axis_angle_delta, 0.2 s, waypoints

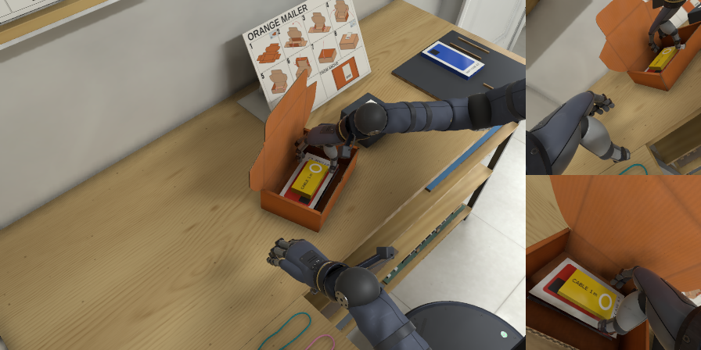R 606 -72 909, 3 0 -100, 100 -3 3, 71, tips 15 3 124, 24 89 125, 6 90 125, -10 40 63, -21 39 58. L 507 266 964, 22 -11 -97, -88 41 -25, 84, tips 15 3 124, 21 -96 125, 4 -96 125, -13 -97 122, -28 -96 107. Base. Camera 348 742 1855, 29 -58 -76, -89 -45 0

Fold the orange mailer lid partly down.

right position: -1.4 0.2 3.9; rotation: -0.05 -1.00 0.00 4.0; gripper: 7.1; thumb: 0.0 0.1 0.0; index: 0.0 0.0 0.0; middle: 0.0 0.0 0.0; ring: 0.0 0.0 0.1; little: 0.0 0.0 0.1
left position: 0.0 0.0 0.0; gripper: 8.4; thumb: 0.0 0.0 0.0; index: 0.0 0.1 0.1; middle: 0.0 0.1 0.0; ring: 0.0 0.0 0.0; little: 0.0 -0.2 -0.1
base: 0.0 0.0 0.0
